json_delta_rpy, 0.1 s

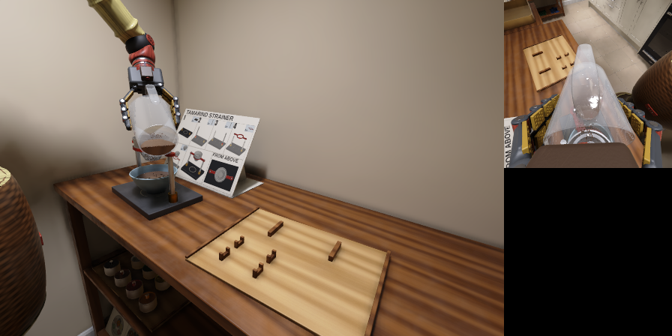R 484 -113 263, -27 -54 -80, -90 43 1, 113. Base. Camera 80 -757 384, 76 56 -32, 60 -80 3

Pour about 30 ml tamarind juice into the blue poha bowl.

{"arm": {"position": {"x": -4.6, "y": 8.4, "z": 4.8}, "rotation": {"roll": 1.4, "pitch": -0.5, "yaw": 0.8}, "grip": 0.78}}
